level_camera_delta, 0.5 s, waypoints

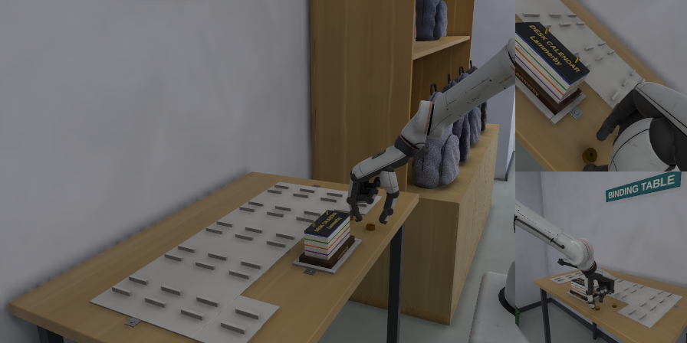R 276 507 1188, -1 100 0, -95 0 31, 23, tips 21 35 177, 22 99 178, 9 62 105, -14 57 94, -30 56 85. Base. Camera 542, -1 30 95, 100 5 0

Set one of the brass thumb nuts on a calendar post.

R500519501500500500500t500500500i500500500m500500500r500500500l501500500 B500500500
